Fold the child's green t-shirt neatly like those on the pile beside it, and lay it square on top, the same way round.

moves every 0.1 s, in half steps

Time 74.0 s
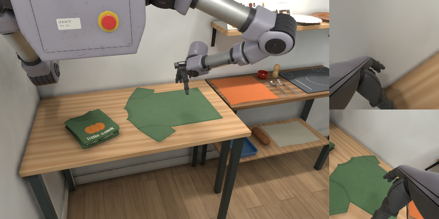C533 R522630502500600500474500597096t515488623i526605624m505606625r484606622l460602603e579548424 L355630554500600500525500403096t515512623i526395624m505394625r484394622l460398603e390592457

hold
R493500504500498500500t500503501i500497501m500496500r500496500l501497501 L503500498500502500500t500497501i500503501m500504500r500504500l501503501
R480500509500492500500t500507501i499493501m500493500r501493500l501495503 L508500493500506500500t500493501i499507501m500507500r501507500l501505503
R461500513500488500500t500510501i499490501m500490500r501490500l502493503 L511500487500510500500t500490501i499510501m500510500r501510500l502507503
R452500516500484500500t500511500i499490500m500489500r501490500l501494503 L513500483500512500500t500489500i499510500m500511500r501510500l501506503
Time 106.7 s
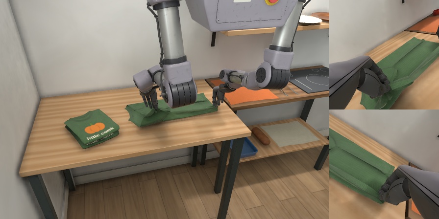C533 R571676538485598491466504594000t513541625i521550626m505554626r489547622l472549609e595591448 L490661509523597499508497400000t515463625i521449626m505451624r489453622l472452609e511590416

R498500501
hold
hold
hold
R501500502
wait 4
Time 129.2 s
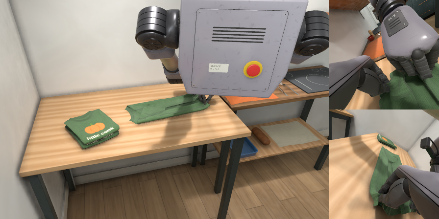C533 R559679549495599490401493487000t513537624i521550625m505552626r489547621l472548609e585606486 L549679575508600494413504451000t514463626i521448626m505448626r489452622l472451609e515609492

R496472498496500509500 L494472497
R494470497496500509500 L492472498501500497500
R494468497494500510500 L491468496500500496500
R492466498495498512500 L488468495
R492466498495498512500 L489466497
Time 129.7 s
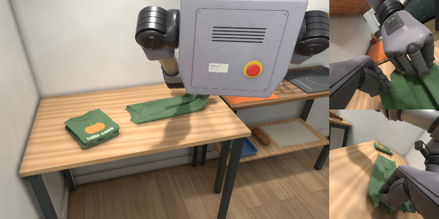C533 R557670549486598486402484486000t513537624i521550625m505552626r489547621l472548609e586607485 L547670574510599494413506451000t514463626i521448626m505448626r489452622l472451609e514612489

R491468496495500512500 L489466497499500498500
R490466494495500512500 L487466494498500497500
R488468495495500512500 L485466495
R488468495495500512500 L485468495
R488468495496500514500 L485468495499500498500
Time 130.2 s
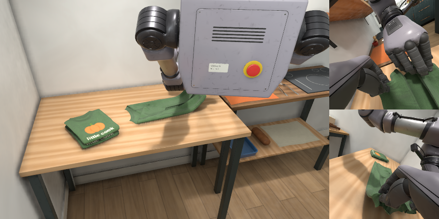C533 R554662548476596483404474487000t513538624i521550626m505552626r489547621l472548609e586608484 L544662573511599494413507451000t514463626i521448626m505448626r489452622l472451609e512614486

R487470494495498512500 L485470495
R485474495495498512500 L485472495499500498500
R485474495497500511500 L485474495499502498500
R488476495496500509500 L485476495
R489480493496500509500 L487478494499500498500
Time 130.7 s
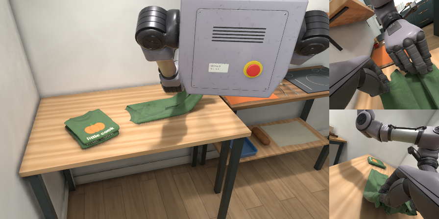C533 R550655546467592479408464487000t513538624i521550626m505552626r489547621l472548609e586609483 L540655571513599493413508451000t514463626i521448626m505448626r489452622l472451609e510616486

R489480497498500508500 L488480495
R491484496499500505500 L491484496499500498500
R492488498498500504500 L492488498
R495494499498500504500
hold
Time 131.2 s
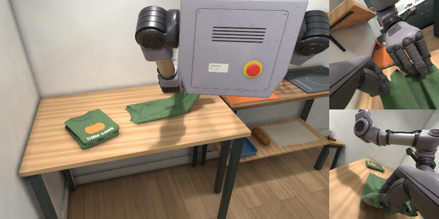C533 R548651545463590478409459488000t513538624i521550626m505552626r489547621l472548609e586610483 L538651570514599493413509451000t514463626i521448626m505448626r489452622l472451609e508616485

hold
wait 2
B500501500
B497507500
R500500500 L499500498 B491518500
B485530500
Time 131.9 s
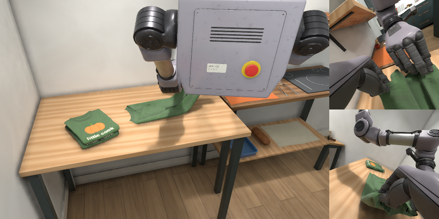C533 R546651544463590478409459488000t513538624i521550626m505552626r489547621l472548609e583610482 L536651570514599493413509451000t514463626i521448626m505448626r489452622l472451609e505616484

L493502495500500500500 B479541500
B475550500
B472556500
B471559500
B471559500
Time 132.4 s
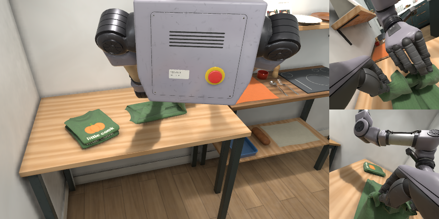C533 R518651534462590478409459488000t513538624i521550625m505552626r489547621l472548609e556610471 L508651559514599493413509451000t514463626i521448626m505448626r489452622l472451609e478617474

B472556500
B474553500
B478544500
B483534500
B489522500
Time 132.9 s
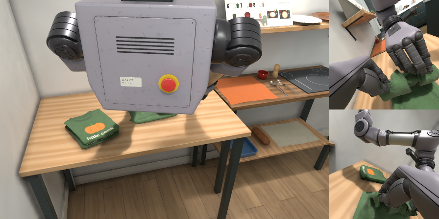C533 R491651523462590478410459488000t513538624i521550626m505552626r489547621l472548609e530610461 L481652549514599493413509451000t514463626i521448626m505448626r489452622l472451609e452617464

hold
hold
hold
hold
hold
